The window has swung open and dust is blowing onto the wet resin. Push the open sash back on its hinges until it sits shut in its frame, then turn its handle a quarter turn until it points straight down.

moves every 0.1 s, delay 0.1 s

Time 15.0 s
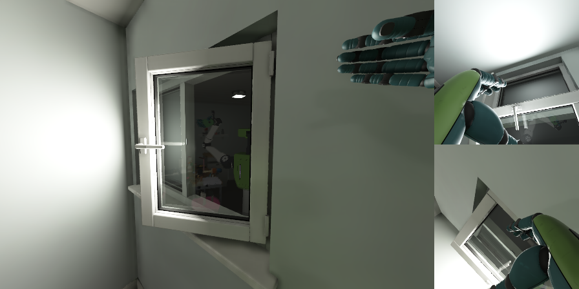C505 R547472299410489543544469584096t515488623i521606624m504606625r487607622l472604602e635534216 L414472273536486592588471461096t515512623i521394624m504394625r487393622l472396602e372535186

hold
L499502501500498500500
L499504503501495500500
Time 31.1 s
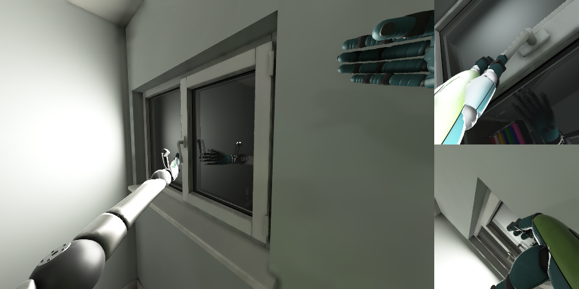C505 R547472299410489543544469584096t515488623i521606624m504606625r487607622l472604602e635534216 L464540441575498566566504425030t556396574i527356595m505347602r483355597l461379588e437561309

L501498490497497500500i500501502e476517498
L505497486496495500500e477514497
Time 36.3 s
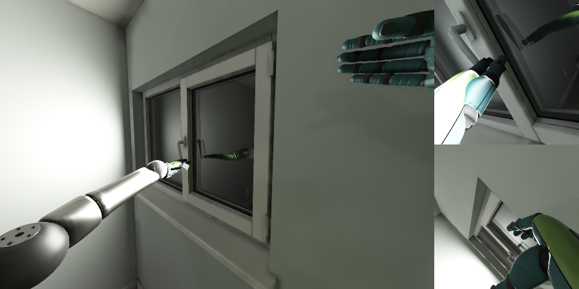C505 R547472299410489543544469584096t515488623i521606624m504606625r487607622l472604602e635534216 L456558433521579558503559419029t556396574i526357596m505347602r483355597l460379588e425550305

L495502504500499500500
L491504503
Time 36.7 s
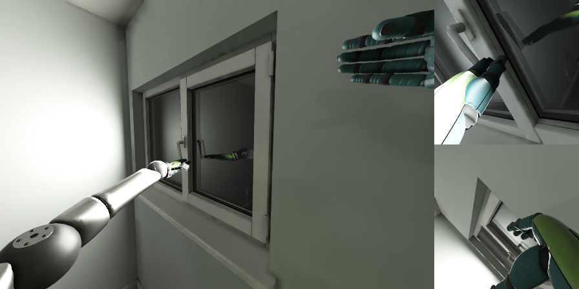C505 R547472299410489543544469584096t515488623i521606624m504606625r487607622l472604602e635534216 L456558435520578559504559419029t556396574i526357596m508347602r483355597l460379588e428551306

L482507507502496502500m494500500
L480508509503495502500i500499500m490499500
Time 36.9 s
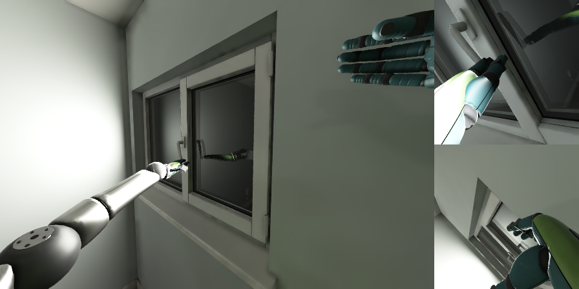C505 R547472299410489543544469584096t515488623i521606624m504606625r487607622l472604602e634534216 L453559436518578561502561421029t556396574i527357596m515347602r483355597l460379588e428552306

L479509510502494503500m486499500l500498497
L478509510502493502500i497500501m481498500
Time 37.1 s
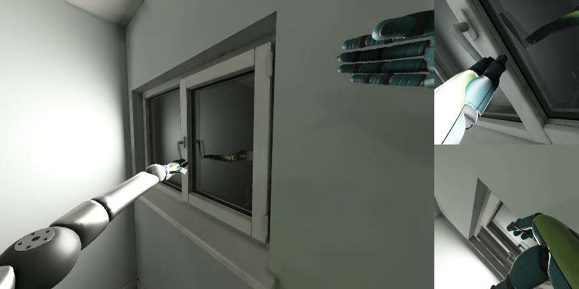C505 R547472299410489543544469584096t515488623i521606624m504606625r487607622l472604602e634534216 L452560437515576563502564423029t556396574i529357597m518348602r483355597l460379588e428553307

L478508509502493501500i497500500m478499501
L477508509501492500500i497499499m475500501
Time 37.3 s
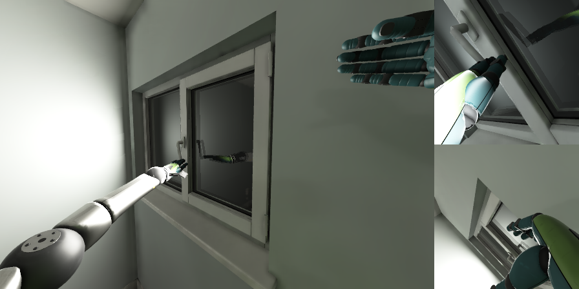C505 R547472299410489543544469584096t515488623i521606624m504606625r487607622l472604602e634534216 L450561440510573568499568427030t556396574i532356596m522347600r483355597l461379588e429554307

L477507509500492499500i497499499m472500501
L476506507499492497500i496500500m468501503
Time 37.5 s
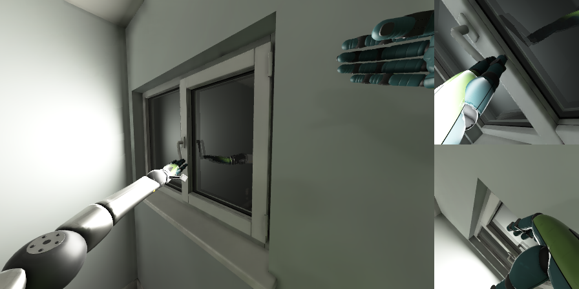C505 R547472299410489543544469584096t515488623i521606624m504606625r487607622l472604602e634534217 L448562441506570571496571430030t556396574i533356596m524347599r483355597l461379588e430555308

L476505506498491496500m465501503
L476505506498491496500m461501504
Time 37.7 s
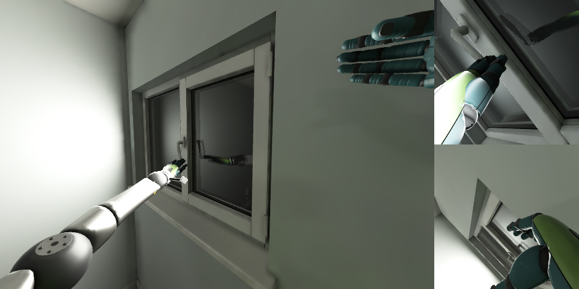C505 R547472299410489543544469584096t515488623i521606624m504606625r487607622l472604602e634534216 L447562442504569573495573432030t556396574i534356596m526346597r483355597l461379588e431556308

L476505505498491496500i494499499m456502505
L477504504498492495500m453504507
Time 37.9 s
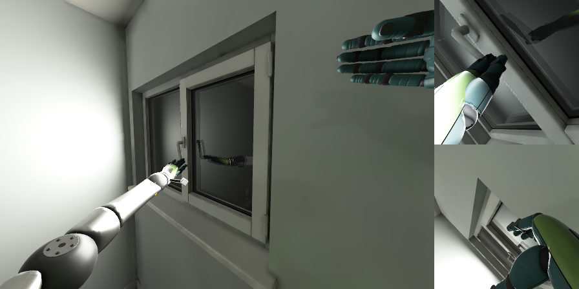C505 R547472299410489543544469584096t515488623i521606624m504606625r487607622l472604602e634534216 L447563443501567574494574433029t556396574i535358598m529345595r483355597l461379588e434558309

Li494498499m452508511
Li493497498m454509512
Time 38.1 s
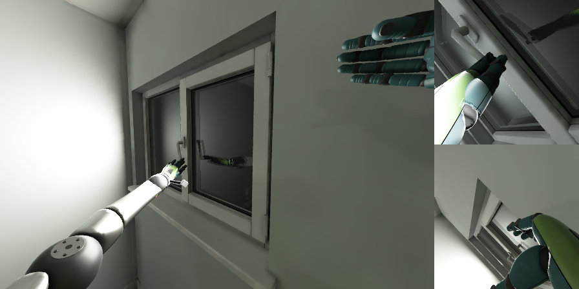C505 R547472299410489543544469584096t515488623i521606624m504606625r487607622l472604602e634534216 L446563444499565576493576435030t556396574i535359599m530343592r483355597l461379588e436559309

Li491497498m454509512
L479503500i493498498m454510512
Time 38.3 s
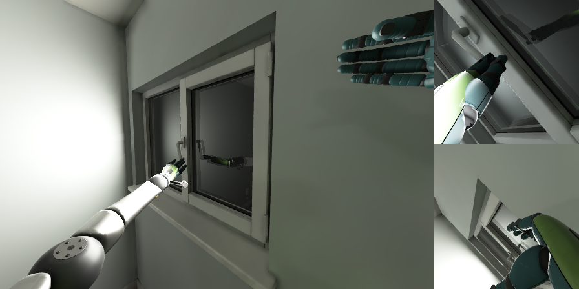C505 R547472299410489543544469584096t515488623i521606624m504606625r487607622l472604602e634534216 L446563445498564577492577436030t556396574i535359599m530344593r483355597l461379588e436559309

hold
Li493498498
